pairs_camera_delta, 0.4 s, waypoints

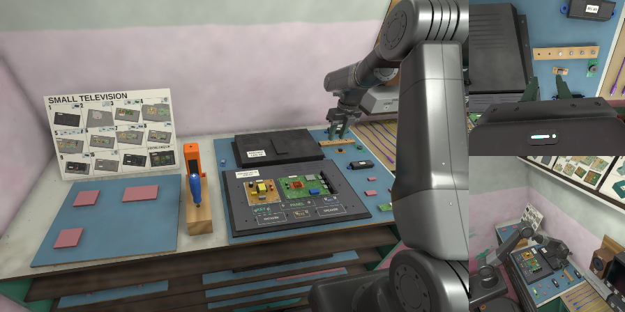R 404 -78 925, 0 75 66, 98 -14 16, 36. Base. Camera 637, 0 -75 -66

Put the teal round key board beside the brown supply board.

position x=+1 y=+0 z=+0 | base forward=-1 left=-93 turn_left=-0.4
